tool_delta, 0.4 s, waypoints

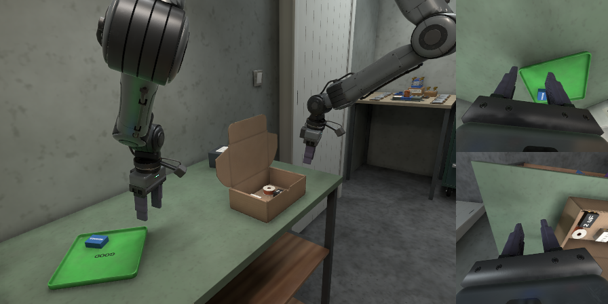R 279 380 986, -13 98 13, -44 6 -90, 34. L -237 382 674, -14 99 6, -35 1 -94, 55. Base. Camera 483, -2 32 95, 100 6 0

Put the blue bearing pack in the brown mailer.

R500500500500500500500 L367563539498500485500
